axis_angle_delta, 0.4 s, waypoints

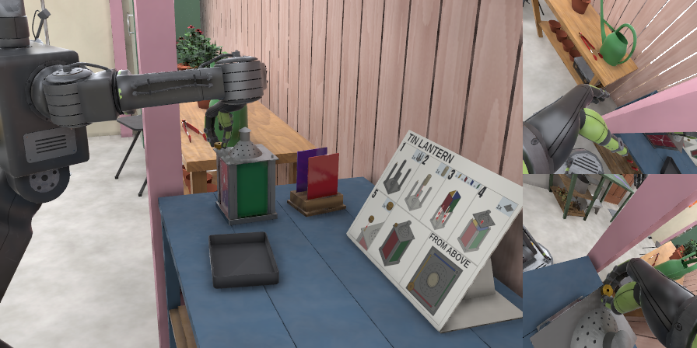R 488 -95 991, 1 0 -100, -11 99 0, 17, tips 15 31 124, 23 64 125, 6 63 125, -10 42 56, -22 41 51. L 328 324 1132, 31 -83 -46, -79 -50 37, 96, tips 15 12 123, 21 -106 124, 4 -106 125, -13 -107 122, -28 -104 102. Base. Camera -404 -1237 1427, 63 69 -34, 74 -67 0

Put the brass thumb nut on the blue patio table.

right position: 0.0 0.2 0.0; rotation: -0.01 0.00 1.00 48.8; gripper: 0.3; thumb: -0.1 1.2 -0.4; index: 0.0 -0.4 -0.2; middle: 0.0 -0.5 -0.2; ring: 0.0 0.0 0.0; little: 0.0 0.0 0.0
left position: 0.0 0.1 0.0; rotation: 0.10 -0.97 -0.24 0.1
base: 0.0 0.0 0.0
